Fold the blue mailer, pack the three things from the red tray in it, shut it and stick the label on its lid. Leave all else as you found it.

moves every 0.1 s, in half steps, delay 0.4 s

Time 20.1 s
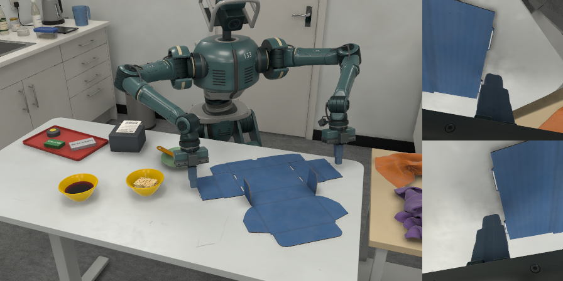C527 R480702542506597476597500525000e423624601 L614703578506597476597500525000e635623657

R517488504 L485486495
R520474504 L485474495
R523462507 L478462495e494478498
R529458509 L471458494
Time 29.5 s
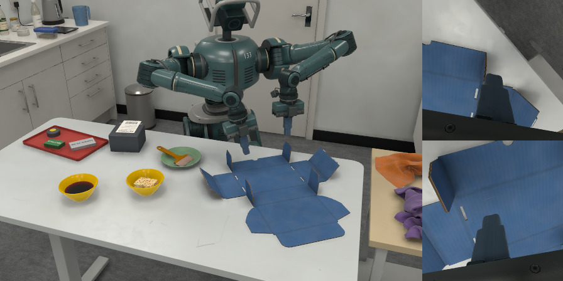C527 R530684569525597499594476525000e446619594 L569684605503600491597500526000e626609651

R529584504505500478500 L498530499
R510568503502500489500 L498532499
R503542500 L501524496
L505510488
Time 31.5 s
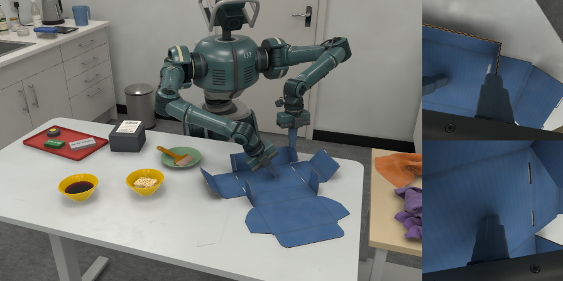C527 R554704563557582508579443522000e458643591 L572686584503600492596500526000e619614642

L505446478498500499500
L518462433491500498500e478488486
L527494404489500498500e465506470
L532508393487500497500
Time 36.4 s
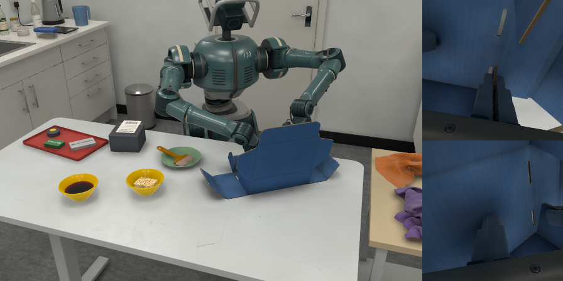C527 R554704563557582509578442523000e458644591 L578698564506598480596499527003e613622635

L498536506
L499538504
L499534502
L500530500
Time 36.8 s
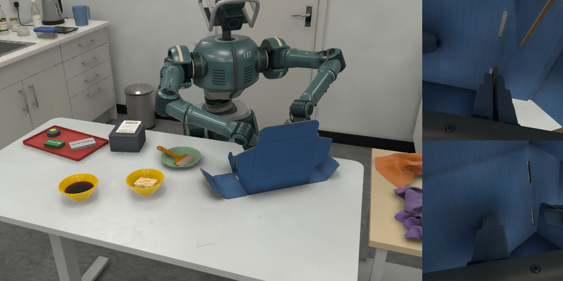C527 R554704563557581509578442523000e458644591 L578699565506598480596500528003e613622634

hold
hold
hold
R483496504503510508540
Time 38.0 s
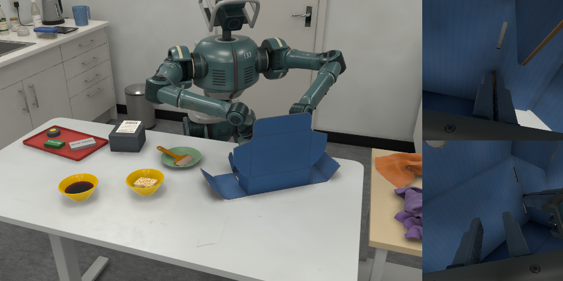C527 R547687567552585504585448507032e450632591 L578702565506598481596500528002e613624634

R472498499508534512535
R470498498508532512500
R470500498510532513500
R472498499510534513500
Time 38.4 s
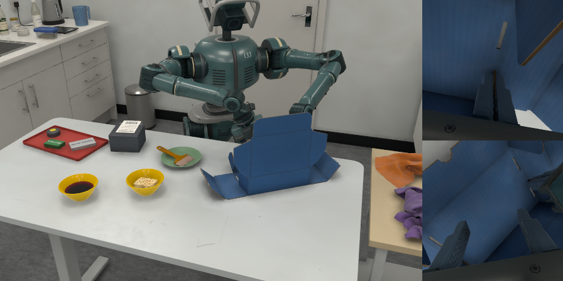C527 R540682567544590498588456482068e446622593 L578702565506598481596500528002e613624634

R470498501508534512500
R470498501508532512500
R472498499508532512500e502478507
R473498501508532512500e505476507
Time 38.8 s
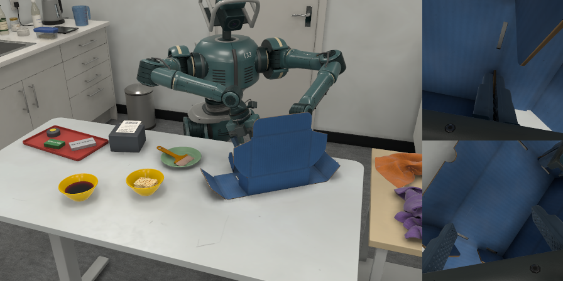C527 R533681567535594494584466458098e445617594 L578702565506598481596500528002e613624634

R472498502510534513500e505478507
R470498501510534513500
R470498501508532512500
R470498501508532512500
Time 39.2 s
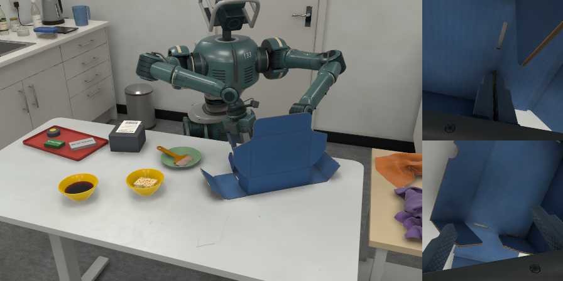C527 R527680568525597492574476437098e444612596 L578702565506598481596500528002e613624634

R470500501508534512500
R473506501510534513500
R479516500510532513500
R487536500508530512500
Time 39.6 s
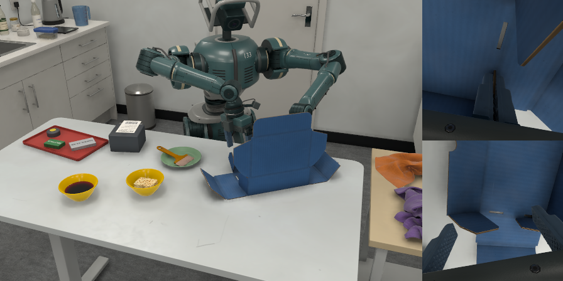C527 R521679569514599494558486420098e445608597 L578702565506598481596500528002e613624634

R494552500506526511500
R501542493503516505500
R506522484
R508504475
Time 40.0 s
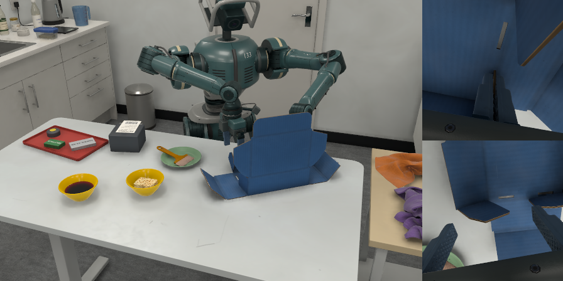C527 R515681569504600498537497407098e446607598 L578702565506598481596500528002e613624634

R508496472
R509494468
R510496467
R512498465e524504497
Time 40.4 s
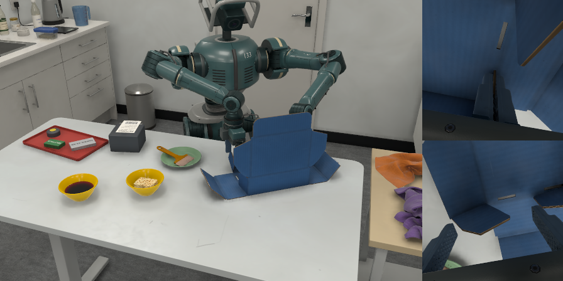C527 R516688567500600500528500404098e450610596 L578702565506598481596500528002e613624634

R512500465500500500487
R509504471
R505508478500500500475
R504512483 L499516504
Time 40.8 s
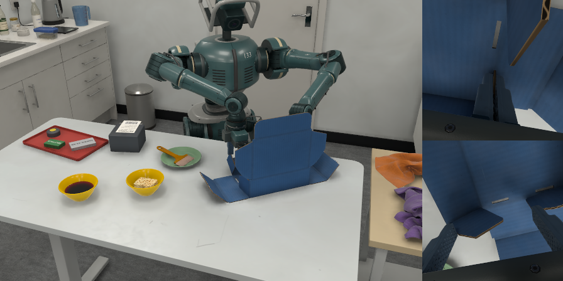C527 R517687561500600500528500404098e453612595 L578702565506598481596499528002e613624634

R505514485499500502481 L499518504
R503518490
R502520491500500500500 L498520506
R501516493
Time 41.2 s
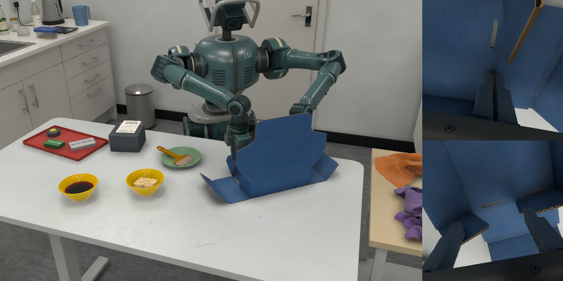C527 R519688555500600500528500404073e458614594 L578702565506598481596500529002e613624634

hold
hold
R503476500500498500517
R502450501500498500540 L498522506504502501500
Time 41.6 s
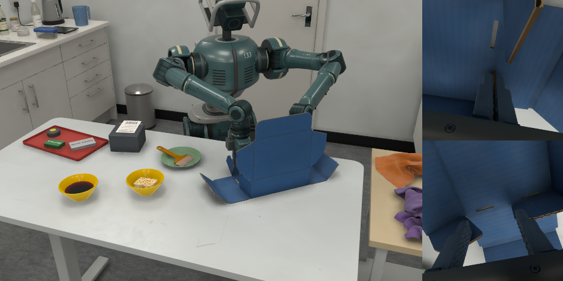C527 R519691553500600500528500404058e460616593 L578702565506598481596499529002e613624634

R495442512500496500500 L498522506506502500500
R486456525500492500500
R479478537500492500500 L498524506506502500500
R473498540500492500500
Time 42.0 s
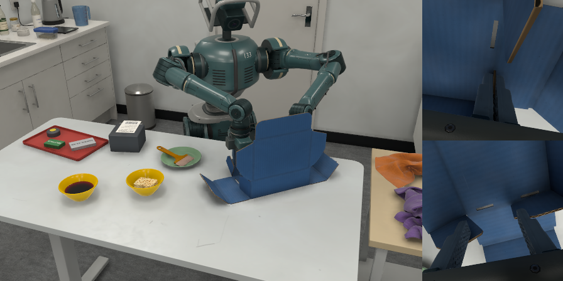C527 R520688553500600500529500404066e460616593 L578702565506598481596499529002e613624634

R481524526503494500500 L498524506506500500500
R492540506e497510497
R500532497 L498524506506502500500
R503512497
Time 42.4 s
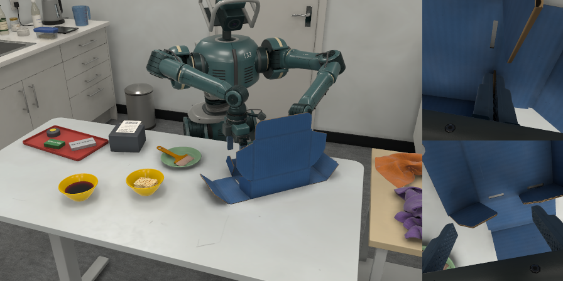C527 R516680560500600499534499406098e454610595 L578702565507598482596499529002e612624634

hold
hold
hold
hold
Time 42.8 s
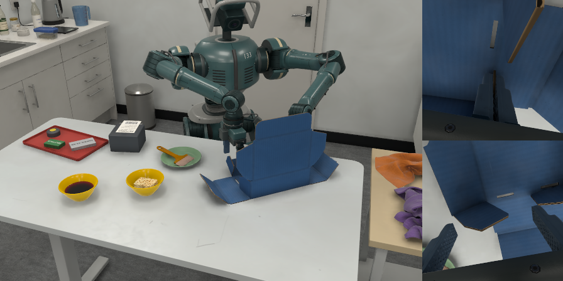C527 R514685562500600500536500407098e451610596 L578702565507598482596498529002e612624634

R500502497
R501502496
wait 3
R502506491
R504508483
R507506480
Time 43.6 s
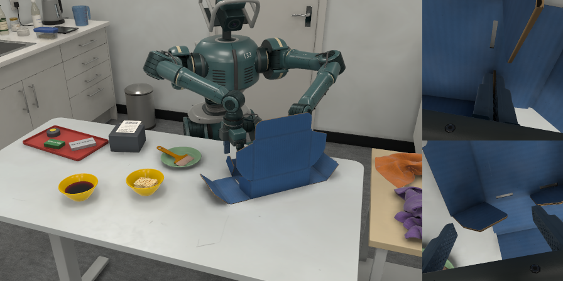C527 R515686561500600500536500407098e451611595 L578702565507598482596498529002e612624634

R508502478
R509502474
R510502469
R513506466497500500497
R513508466497500500497
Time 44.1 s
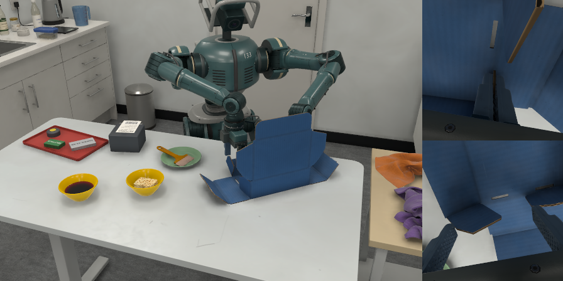C527 R515686559500600500536500407098e453612595 L578702565507598482596498529002e612624634

R508510475
hold
hold
hold
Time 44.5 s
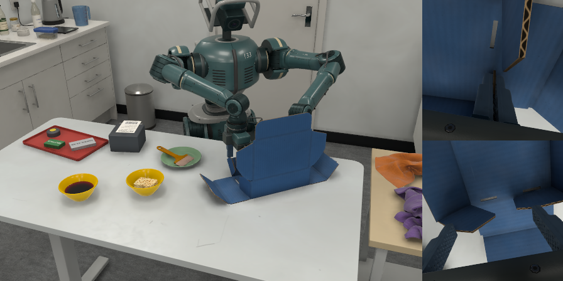C527 R517685554500600501536501407096e457614594 L578702565507598482596498529002e612624634

hold
hold
R505512488498500499485
R506516481498500499472
R507522480
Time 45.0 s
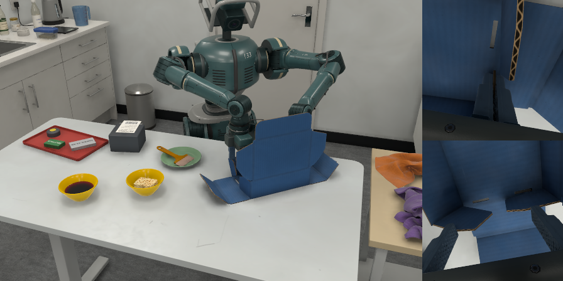C527 R518685551499600501536501407096e460615593 L578702565507598482596498529002e612624634

R504526480497500500476
R503528484
R503530487
hold
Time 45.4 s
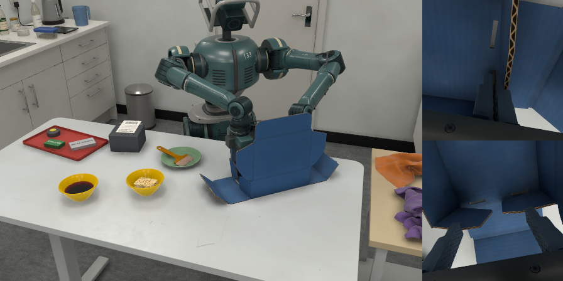C527 R519686549500600501536501407078e461616593 L578702565507598482596498529002e612624634

R498520499
hold
hold
L498516506506502500526
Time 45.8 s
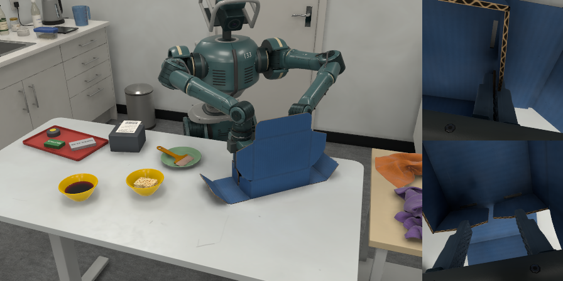C527 R520689546500600500535500406057e464619593 L578702565507598482596498529002e612624634

L498502506
L502462501502500501500
L502428501500500503500
R499520502 L506408502499500504500
R500520503 L512408508498498509472e524454531
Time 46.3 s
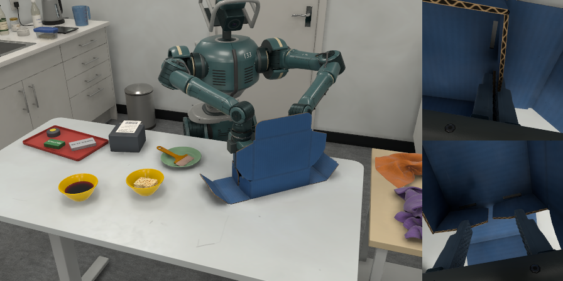C527 R520689546500600499535499406057e464619593 L578703566507598483596498528007e612624634

L541442517494496519500
R503520503 L567486526491496529500
R505520504 L583514532490496533500
R505520504 L585520533490494536500
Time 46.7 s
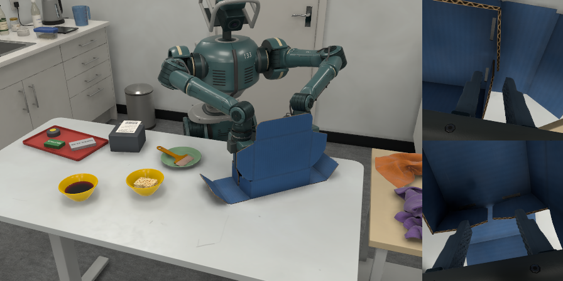C527 R520689546500600499535499406058e464619593 L578690566505598483596500528028e614618636

L585522533490494536500
L583526532488496535500
L574536527488496535500
L558550521490496533500
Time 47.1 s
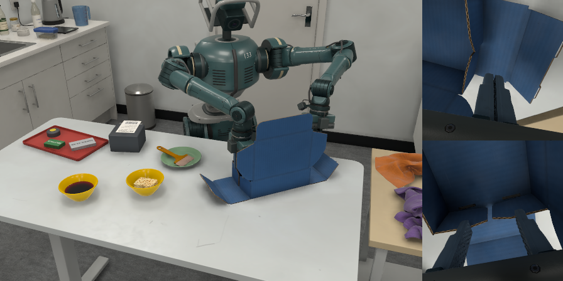C527 R521689546500600498535499406057e464619593 L590684572488596477593519530000e629619650

L525570508490496531500e514546530
L491578495491498526500
L459558483494500516500
L440526475
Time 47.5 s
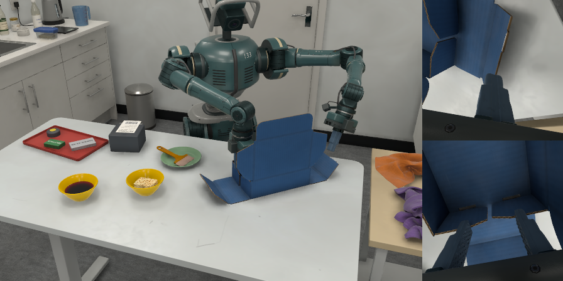C527 R521689546500600498535498406057e464619593 L606689579465588468584545531000e642630668

L439506476
L452502482
L475502489
L490502494
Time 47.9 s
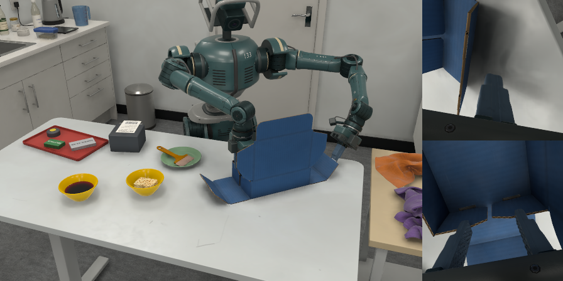C527 R521689546500600498535499406057e464619593 L606703579450578462573562528000e643639671

hold
hold
hold
L495490496501500498500
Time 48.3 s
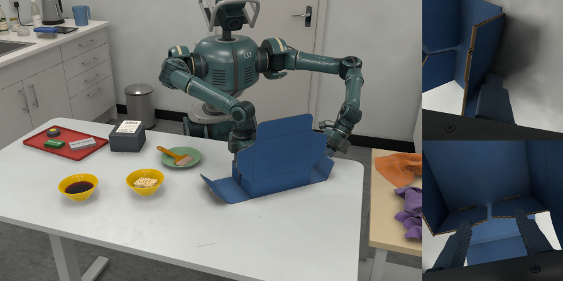C527 R521689546500600498535499406057e464619593 L597703576450578462574562528000e641639666

L488478495502500494500
R500520503 L482468493505500488500
L481464491507500482520e487456475
L482466493511500475500e482450472
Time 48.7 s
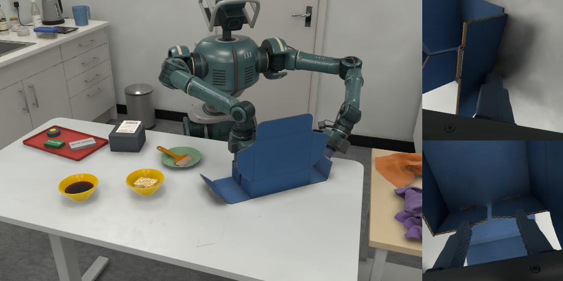C527 R521689546500600498535498406057e464619593 L596703576450578462574562528000e641639666

L484468494512502471535e476446466
L481470494513502466500
L477470490514500465523
L469474490514500465500
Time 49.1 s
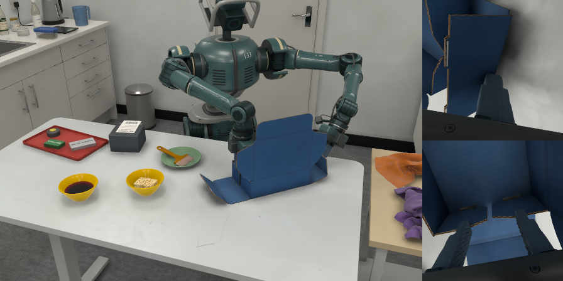C527 R521689546500600499535499406058e464619593 L594697575456582464578555530000e640633663

L466480487514500465500
L462486486516500463500
L462494486514500465506
L472512489510500477500
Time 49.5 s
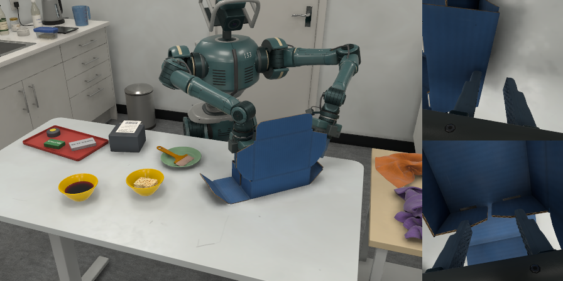C527 R521689546500600499536499407057e465619593 L591690573477593472588532534035e633622655

L484530494505500488505
L496536499
R499518502504500501505 L502534501503500497500
L502514501494500492500
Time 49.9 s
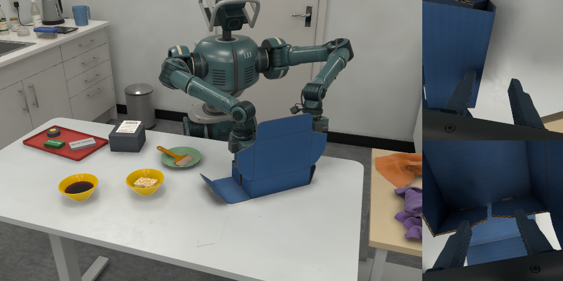C527 R521689546500600499536499407057e464619593 L583686570501598481593506536045e620614642

R499516502 L497494497484500488500
L481494489479500487500e484472500
L469504478476500488496
L476526476475500489500
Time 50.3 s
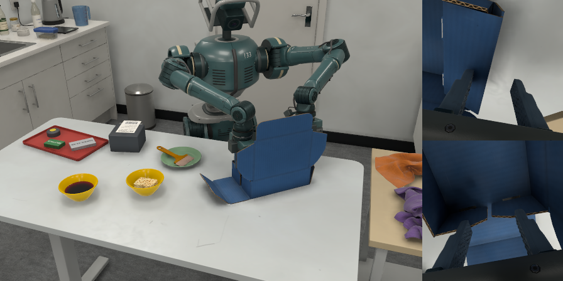C527 R521689546500600499536499407058e465619593 L581688570505598482593502536050e617615640

L493540481475500489486
L504546483476500485500
L506544484479500479474e483522480
L513538488481500476500e492534482
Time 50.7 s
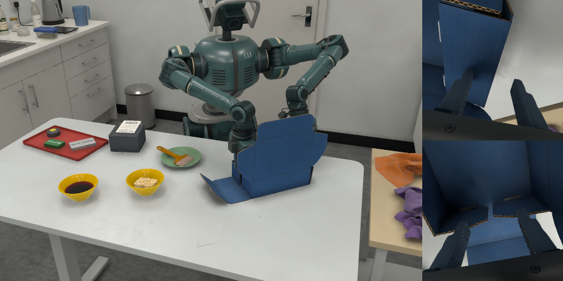C527 R521689546500600499535499407062e464619593 L577687568513594467593500536050e614610639

L516528490484500478480e500538487
L518524497489500485500
L517524499495498493500
L513522498
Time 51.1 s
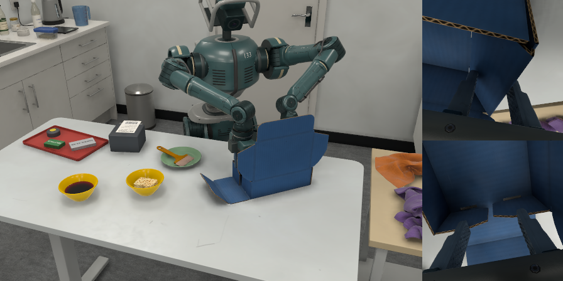C527 R521689546501600499535499407062e464619593 L576695564522585452593496536034e610612636

hold
hold
L508514499503498497496
hold
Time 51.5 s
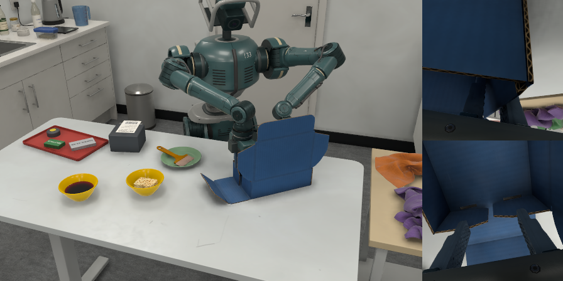C527 R521689546500600499536499407062e465619593 L577697564528577443593491535017e611617635

L508512499
hold
L508520499
L507532498
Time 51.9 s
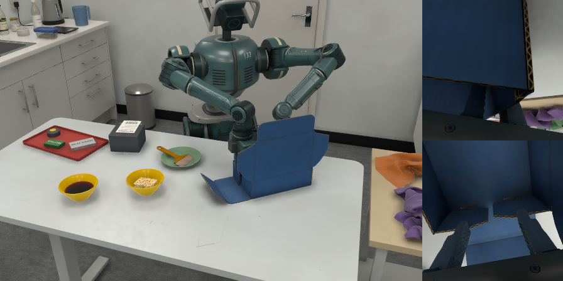C527 R521689546501600499536499407062e464619593 L577698563529577443593491535016e611618635

L508544499
L507550501503498497508
L506550500503498497507
hold
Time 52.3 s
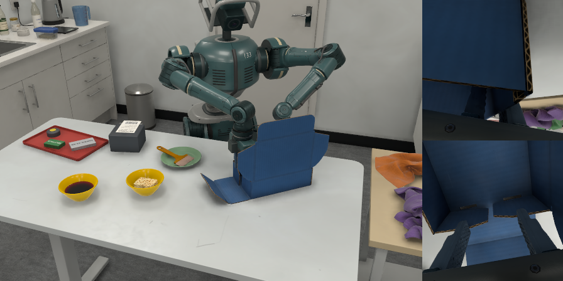C527 R521689546501600499536499407062e464619593 L578699563529577443593491535016e611618635

hold
hold
hold
L508544497
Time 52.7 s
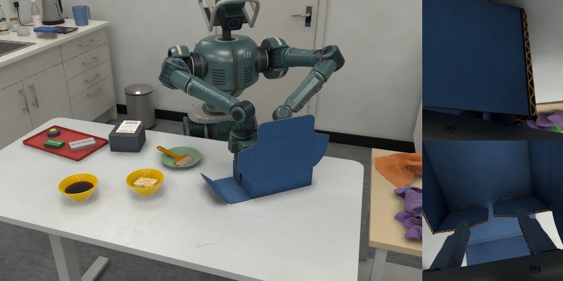C527 R521689546501600499536499407062e465619593 L578702564529579445593490535017e611620634

L508548497
hold
L508548497
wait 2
R499516502502500501504 L508516497
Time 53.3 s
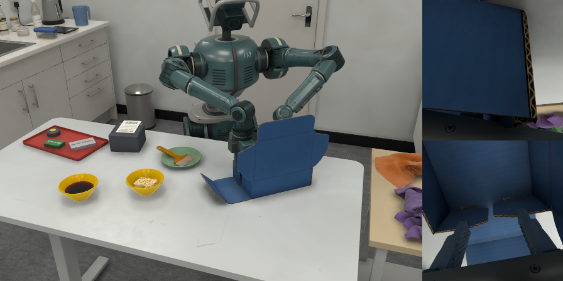C527 R521689546501600499535499407062e465619593 L578702564528579446593491535017e611620634

R499514502 L508490497495498493490
L507484495
L504488495494500495500
hold
hold
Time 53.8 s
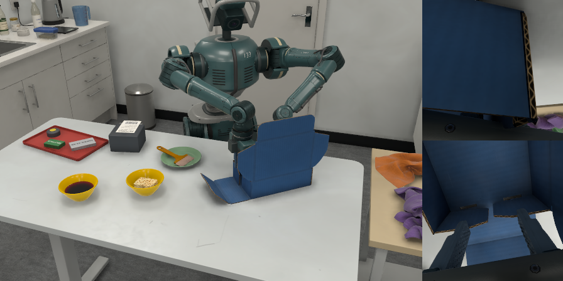C527 R521689546500600499535499406065e465619593 L578702564528580446593491535017e611620634

hold
L507502495495498493510
L507502495495498493504
hold
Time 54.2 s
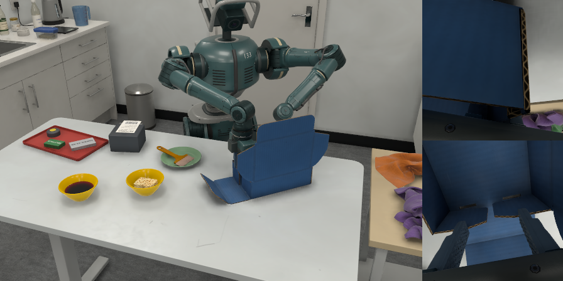C527 R521688546500600499535499406066e464619593 L578700564528579446593492535011e612618635

hold
L503502500500500497500
hold
hold
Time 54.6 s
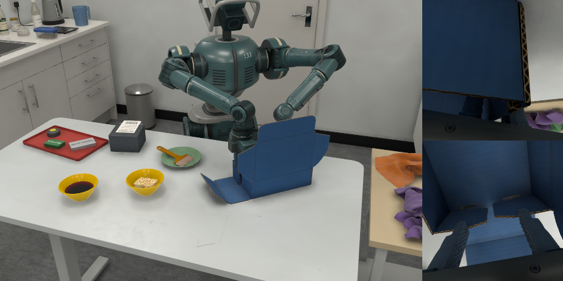C527 R521688546500600499535499406066e464619593 L578700563529578445593491536020e611619635

hold
hold
L501514498
L501526498
L503536500
